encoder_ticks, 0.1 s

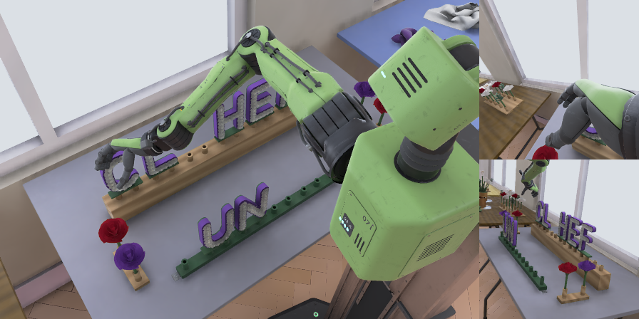R joints -32 79 103 -35 149, 479 -509 1081, 65 25 -72, 39 -92 3, 69, tips 15 5 125, 21 88 126, 4 89 125, -13 89 122. Torso joints 882. Base. Camera 472 275 2055, -26 -56 -79, -91 41 1
1682,2942,3225,1652,3742,69,15,5,125,21,88,126,4,89,125,-13,89,122,882,0,0,2048

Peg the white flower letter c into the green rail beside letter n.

1673,2984,3151,1682,3808,68,15,5,125,22,88,126,4,89,125,-13,89,122,882,0,0,2048
